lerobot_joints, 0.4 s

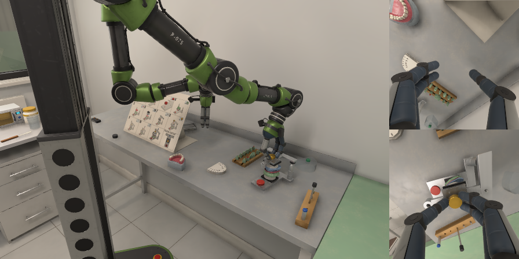R joints -14 43 33 -2 -112 -2, 625 -90 127, 8 1 -100, 96 28 8, 17, tips 0 -17 145, 12 16 146, -12 17 146. L joints -11 -6 110 -40 -95 -105, 439 224 161, 0 0 -100, 34 94 0, 56, tips 0 37 146, 12 -36 146, -12 -36 147. Torso joints 826. Base. Camera 111 -877 639, 22 88 -41, 97 -24 0
{"right_j1.pos": -14.1, "right_j2.pos": 43.3, "right_j3.pos": 33.4, "right_j4.pos": -2.2, "right_j5.pos": -111.8, "right_j6.pos": -2.2, "right_grip.pos": 14, "right_thumb_x.pos": 0.0, "right_thumb_y.pos": -17.3, "right_thumb_z.pos": 144.9, "right_index_x.pos": 11.5, "right_index_y.pos": 16.5, "right_index_z.pos": 146.5, "right_middle_x.pos": -11.5, "right_middle_y.pos": 17.4, "right_middle_z.pos": 146.3, "left_j1.pos": -10.9, "left_j2.pos": -6.3, "left_j3.pos": 109.9, "left_j4.pos": -39.8, "left_j5.pos": -94.6, "left_j6.pos": -105.5, "left_grip.pos": 44, "left_thumb_x.pos": 0.0, "left_thumb_y.pos": 37.3, "left_thumb_z.pos": 145.5, "left_index_x.pos": 11.5, "left_index_y.pos": -35.6, "left_index_z.pos": 146.4, "left_middle_x.pos": -11.5, "left_middle_y.pos": -36.1, "left_middle_z.pos": 146.7, "t1.pos": 826.0, "forward.pos": 0.0, "left.pos": 0.0, "turn_left.pos": 0.0}

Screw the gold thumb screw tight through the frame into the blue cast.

{"right_j1.pos": -9.6, "right_j2.pos": 37.1, "right_j3.pos": 44.7, "right_j4.pos": 27.4, "right_j5.pos": -104.5, "right_j6.pos": 51.4, "right_grip.pos": 2, "right_thumb_x.pos": 0.0, "right_thumb_y.pos": -8.9, "right_thumb_z.pos": 142.0, "right_index_x.pos": 11.5, "right_index_y.pos": 10.3, "right_index_z.pos": 144.5, "right_middle_x.pos": -11.5, "right_middle_y.pos": 11.5, "right_middle_z.pos": 144.3, "left_j1.pos": -11.0, "left_j2.pos": -6.3, "left_j3.pos": 110.0, "left_j4.pos": -39.8, "left_j5.pos": -94.7, "left_j6.pos": -105.5, "left_grip.pos": 45, "left_thumb_x.pos": 0.0, "left_thumb_y.pos": 37.1, "left_thumb_z.pos": 145.5, "left_index_x.pos": 11.5, "left_index_y.pos": -36.6, "left_index_z.pos": 146.2, "left_middle_x.pos": -11.5, "left_middle_y.pos": -36.6, "left_middle_z.pos": 146.7, "t1.pos": 826.0, "forward.pos": 0.0, "left.pos": 0.1, "turn_left.pos": 0.0}
